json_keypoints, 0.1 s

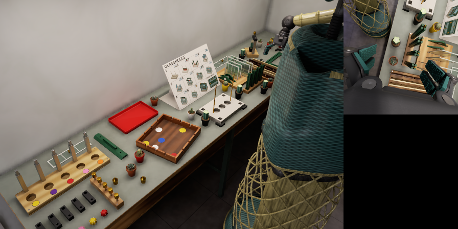R 694 18 225, -29 28 -92, 65 76 3, 112. Base. Camera -1096 533 1134, 78 7 -62, 8 -100 0
{"arm": {"points": [728.6, -16.1, 334.6, 651.2, -32.3, 222.8, 737.2, 67.7, 226.6]}, "base": [0.0, 0.0, 0.000]}

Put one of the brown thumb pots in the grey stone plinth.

{"arm": {"points": [733.6, -24.7, 329.8, 658.3, -46.6, 217.6, 743.1, 54.6, 218.6]}}
